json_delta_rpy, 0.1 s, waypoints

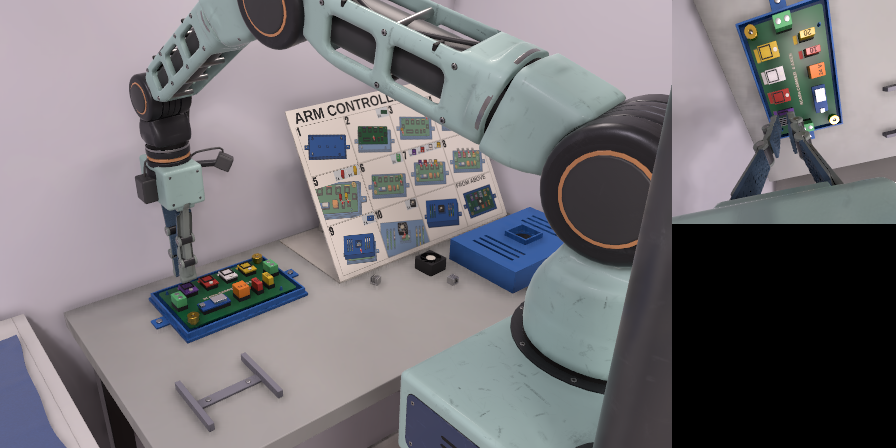R 679 105 63, 0 0 -100, -100 0 0, 13. Base. Camera -209 449 598, 72 -52 -45, -59 -81 -1

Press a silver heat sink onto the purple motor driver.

{"arm": {"position": {"x": -0.3, "y": 0.0, "z": 0.2}, "grip": 0.00}, "base": {"forward": -0.2, "left": 0.1, "turn_left": 0.0}}
